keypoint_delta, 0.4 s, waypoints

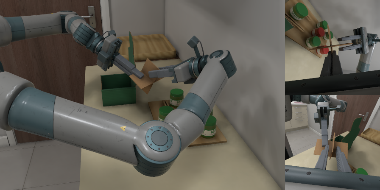R 36 402 917, -70 35 62, 66 0 75, 24. L -22 420 928, 77 49 -41, 38 -87 -33, 2. Base. Camera 1455, -1 47 88, 100 2 0

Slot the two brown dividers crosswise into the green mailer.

R539475482501527494561547517 L444503535474536496478524501 B500500500
